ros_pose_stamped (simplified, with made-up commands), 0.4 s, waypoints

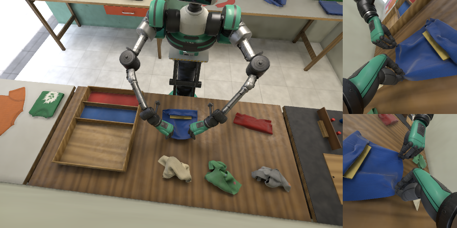R 582 -80 64, 7 1 -100, 19 98 2, 0, tips 15 38 125, 22 51 126, 4 46 124, -13 47 122, -28 49 109. L 566 80 64, 14 -3 -99, -21 98 -6, 0, tips 13 -40 125, 21 -48 125, 8 -52 127, -13 -47 121, -28 -49 110. Base. Camera 931 -22 962, -47 -5 -88, -12 99 1
right_pose: {position: {x: 0.5822, y: -0.0797, z: 0.0641}, orientation: {x: 0.098, y: 0.995, z: 0.009, w: 0.033}}
right_gripper: {position: 0.0000}
right_thumb: {thumb_x: 0.0154, thumb_y: 0.0380, thumb_z: 0.1245}
right_index: {index_x: 0.0216, index_y: 0.0507, index_z: 0.1258}
right_middle: {middle_x: 0.0036, middle_y: 0.0461, middle_z: 0.1244}
right_ring: {ring_x: -0.0128, ring_y: 0.0468, ring_z: 0.1220}
right_little: {little_x: -0.0276, little_y: 0.0491, little_z: 0.1095}
left_pose: {position: {x: 0.5656, y: 0.0798, z: 0.0637}, orientation: {x: -0.106, y: 0.992, z: -0.022, w: 0.069}}
left_gripper: {position: 0.0000}
left_thumb: {thumb_x: 0.0127, thumb_y: -0.0404, thumb_z: 0.1251}
left_index: {index_x: 0.0210, index_y: -0.0484, index_z: 0.1250}
left_middle: {middle_x: 0.0076, middle_y: -0.0516, middle_z: 0.1266}
left_ring: {ring_x: -0.0127, ring_y: -0.0466, ring_z: 0.1214}
left_little: {little_x: -0.0279, little_y: -0.0494, little_z: 0.1095}
base: {forward: 0.0000, left: 0.0000, turn_left: 0.000}

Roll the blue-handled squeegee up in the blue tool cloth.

right_pose: {position: {x: 0.5515, y: -0.0805, z: 0.1063}, orientation: {x: 0.110, y: 0.992, z: 0.016, w: 0.064}}
right_thumb: {thumb_x: 0.0189, thumb_y: 0.0712, thumb_z: 0.1080}
right_index: {index_x: 0.0186, index_y: 0.0296, index_z: 0.1156}
right_middle: {middle_x: 0.0048, middle_y: 0.0394, middle_z: 0.1206}
right_little: {little_x: -0.0278, little_y: 0.0494, little_z: 0.1095}
left_pose: {position: {x: 0.5361, y: 0.0793, z: 0.1034}, orientation: {x: -0.114, y: 0.988, z: -0.027, w: 0.097}}
left_thumb: {thumb_x: 0.0188, thumb_y: -0.0769, thumb_z: 0.1063}
left_index: {index_x: 0.0191, index_y: -0.0303, index_z: 0.1160}
left_middle: {middle_x: 0.0048, middle_y: -0.0390, middle_z: 0.1197}
left_ring: {ring_x: -0.0127, ring_y: -0.0465, ring_z: 0.1214}
left_little: {little_x: -0.0279, little_y: -0.0501, little_z: 0.1095}
base: {forward: 0.0001, left: -0.0001, turn_left: 0.000}
